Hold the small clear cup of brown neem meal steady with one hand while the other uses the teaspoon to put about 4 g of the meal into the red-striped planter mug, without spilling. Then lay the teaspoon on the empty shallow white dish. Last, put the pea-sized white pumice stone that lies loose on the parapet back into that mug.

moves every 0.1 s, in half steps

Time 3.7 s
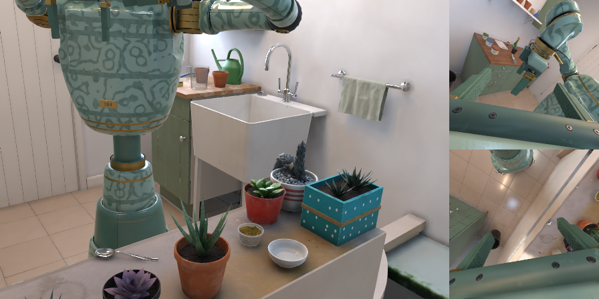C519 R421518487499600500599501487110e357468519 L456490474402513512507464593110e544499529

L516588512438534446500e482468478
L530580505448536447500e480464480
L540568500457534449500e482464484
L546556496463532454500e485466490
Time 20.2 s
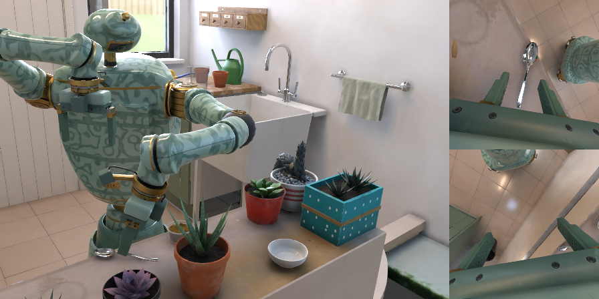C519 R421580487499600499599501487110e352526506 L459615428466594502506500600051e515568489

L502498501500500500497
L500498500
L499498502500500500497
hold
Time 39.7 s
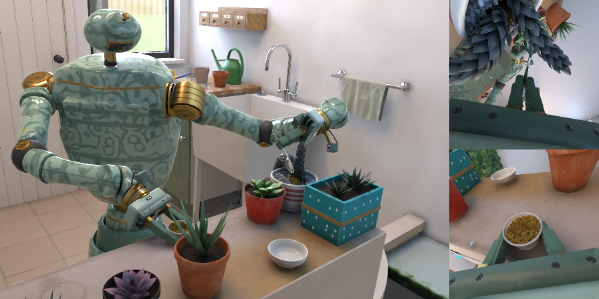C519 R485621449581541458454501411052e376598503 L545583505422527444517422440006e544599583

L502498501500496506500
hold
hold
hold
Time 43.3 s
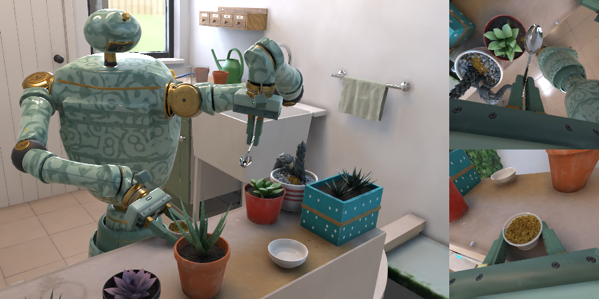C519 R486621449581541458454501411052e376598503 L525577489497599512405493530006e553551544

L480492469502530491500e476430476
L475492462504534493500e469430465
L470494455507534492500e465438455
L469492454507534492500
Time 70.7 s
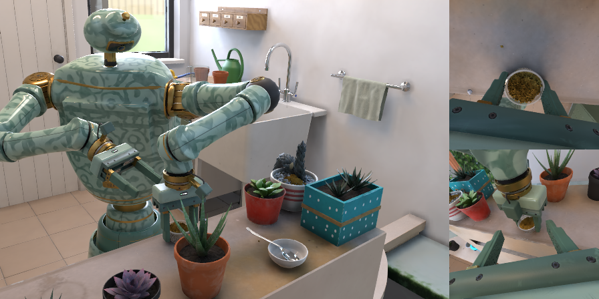C519 R464597460581541458454501411074e350589498 L483622449501600497414500449054e530549502

L500498500500500500500
hold
L499498502
L500490503
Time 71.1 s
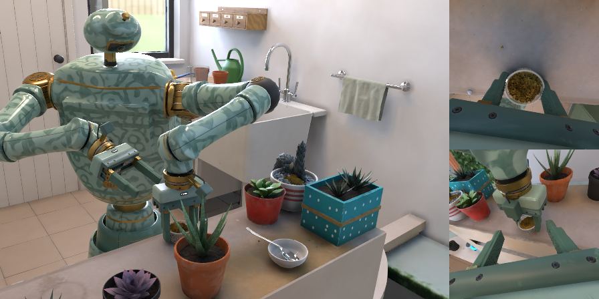C519 R464597460581541458454501411074e350589498 L483622449501600497414500449054e530549502

L503478503500502500500
L506466502500504500500
L513456503500506500500
L522454506500510500500
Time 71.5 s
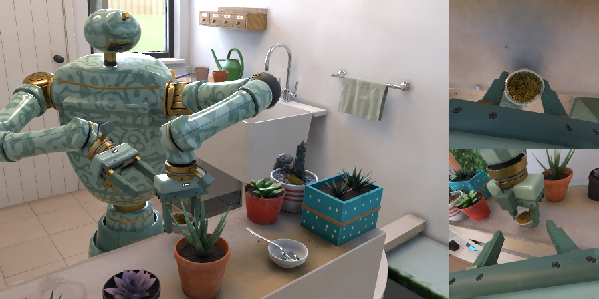C519 R464597460581541458454501411074e350589498 L484617449501600497413500451054e531546504

L530456508500516500500
L542464510500522500500
L550474512500528500500
L559488515500532500500e531512535
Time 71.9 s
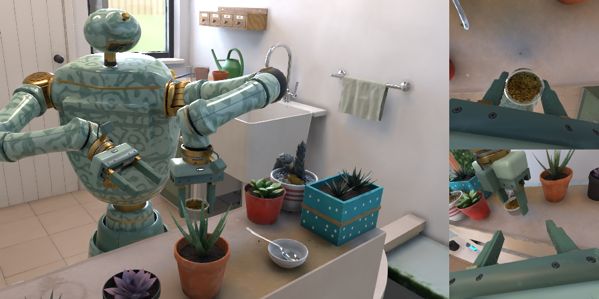C519 R464597460581541458454501411074e350589498 L493607451500600497406499467054e536543511

L563496516500534500500
L566502516501536498500
L563502516500536497500
L555510514500530500500
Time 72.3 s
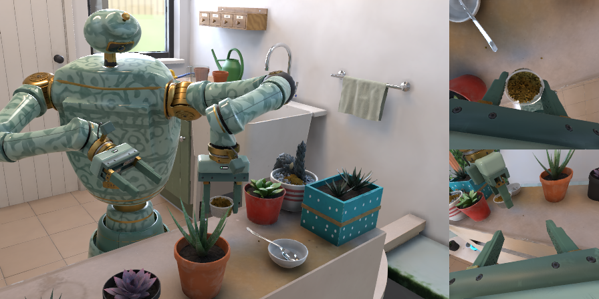C519 R464597460581541458454501411074e350590498 L506607454500600497400499490054e543547520

L548520513500526500500
L537532509500520500500
L526538507500514500500
L519538506500510497500
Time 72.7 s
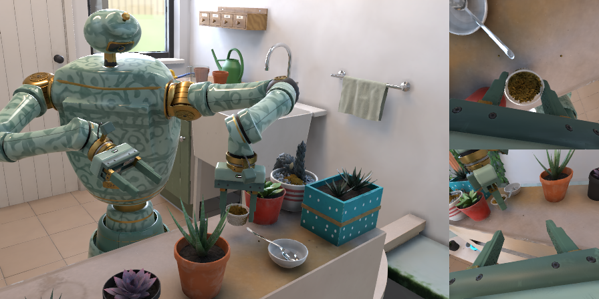C519 R464597460581541458454501411074e350590498 L516614456499600497400499509054e546551524

L512534505498506499500
L506530502500504500500
L503522503
L502514501
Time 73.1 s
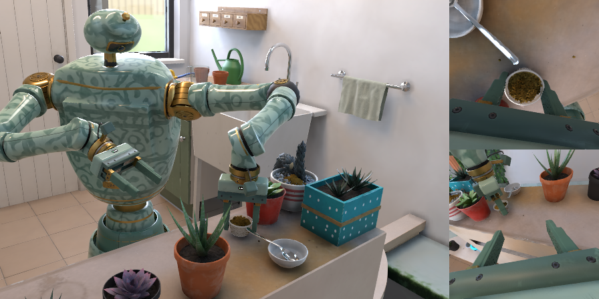C519 R464597460581541458454501411074e350590498 L518621456499600497401500513054e547553524

L499508502
L499504502
L499502502500500500516
R500500500
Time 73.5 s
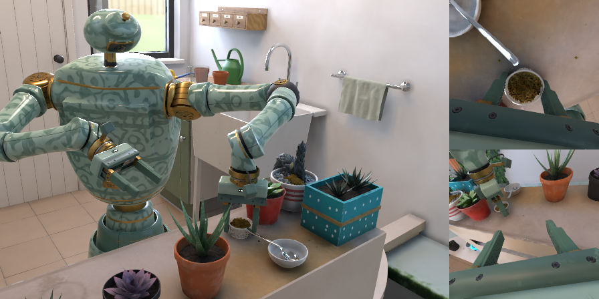C519 R464597460581541458454501411074e350590498 L518622456499600497401500513054e547554524

hold
hold
hold
hold
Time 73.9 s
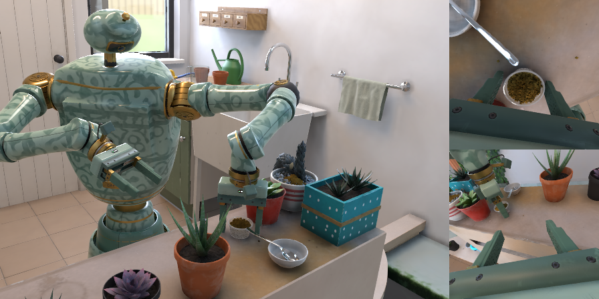C519 R464597460581541458454501411074e350590498 L518622456499600497401500513070e547554524

hold
L500488500
L500474500
L499464502e503500505
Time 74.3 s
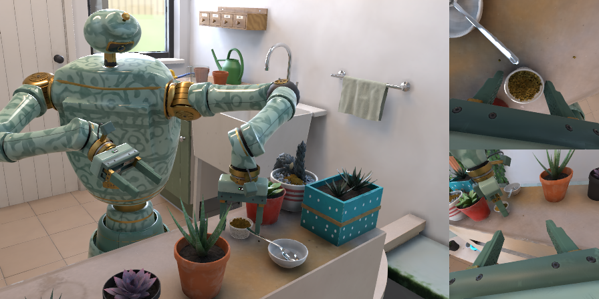C519 R464597460581541458454501411074e350590498 L518620456499600497401500513070e547553524

L496462505500502500500e502500504
L485462511500506500500e500490506
L471464517501510498497
L456472528503516500500
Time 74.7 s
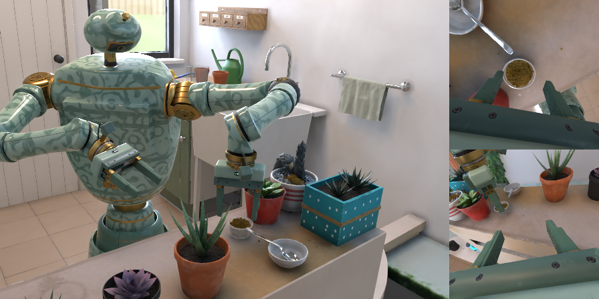C519 R464597460581541458454501411074e350590498 L515612458499600497401500517067e547551525

L444482536503520500497
L439492539503522500500
L439500539503522500497
L448504532503518500500
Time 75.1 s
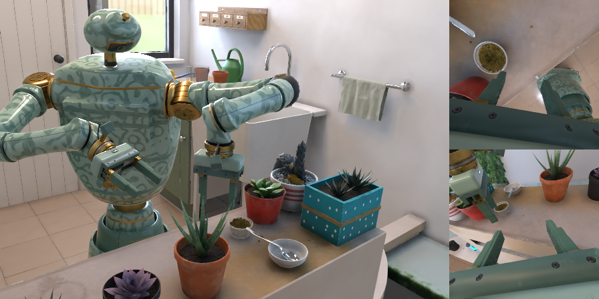C519 R464597460581541458454501411074e350590498 L502610467500600499406500533061e547549525

L462504525503512500497
L480502514502506501500
L493500505502502501497
hold
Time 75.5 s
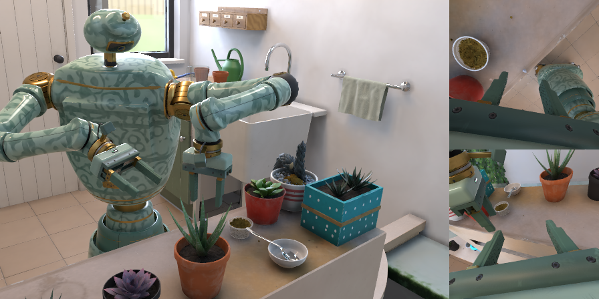C519 R464597460581541458454501411074e350590498 L497610470500600500408500538055e546548524

L500500500500500500497
hold
L500500503500500500497
hold
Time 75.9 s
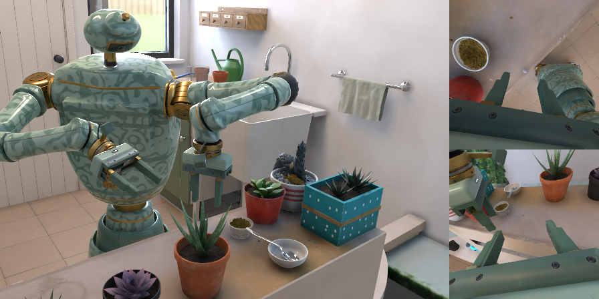C519 R464597460581541458454501411074e350590498 L497611470500600500408500538049e546548524

L500498500500500500497
hold
L499498502500500500497
hold
